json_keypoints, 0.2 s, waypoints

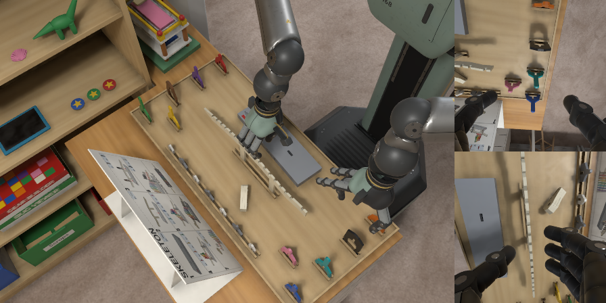R 591 -5 207, 10 0 -99, 99 0 10, 34, tips 0 -27 145, 23 25 146, 0 25 146, -23 25 146. L 556 291 270, 14 0 -99, 0 100 0, 80, tips 0 50 145, 23 -103 129, 0 -48 147, -23 -103 129. Base. Camera 971 438 1258, -25 -40 -88, -79 61 -5
{"right": {"points": [578.3, -4.7, 326.6, 563.6, -4.9, 204.5, 617.6, -4.7, 210.0], "thumb": [0.0, -26.8, 144.8], "index": [23.0, 25.1, 146.4], "middle": [0.0, 25.1, 146.4], "ring": [-23.0, 25.1, 146.4]}, "left": {"points": [539.7, 291.0, 388.6, 556.2, 340.8, 269.6, 556.5, 240.7, 269.8], "thumb": [0.0, 50.1, 145.3], "index": [23.0, -102.6, 129.1], "middle": [0.0, -47.7, 146.7], "ring": [-23.0, -102.6, 129.1]}, "base": [0.0, 0.0, 0.000]}

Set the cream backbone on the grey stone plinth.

{"right": {"points": [578.3, -4.7, 306.6, 563.5, -5.1, 184.5, 617.7, -4.4, 190.1], "thumb": [0.0, -26.6, 144.8], "index": [23.0, 24.9, 146.0], "middle": [0.0, 24.9, 146.0], "ring": [-23.0, 24.9, 146.0]}, "left": {"points": [539.7, 291.0, 368.5, 556.2, 341.1, 249.6, 556.5, 240.5, 249.9], "index": [23.0, -102.5, 129.2], "middle": [0.0, -48.1, 146.7], "ring": [-23.0, -102.5, 129.2]}, "base": [0.1, 0.2, 0.001]}
